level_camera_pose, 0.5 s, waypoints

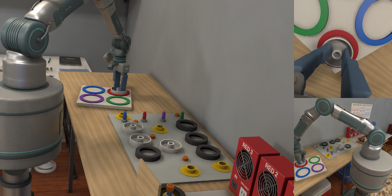R -85 640 1895, 0 100 0, -64 0 77, 31. Base. Camera 676, 4 33 94, 99 -11 0
R479660724500600500436500577031 B500500500

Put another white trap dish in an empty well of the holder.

R479651724500600500437500578031 B501499500
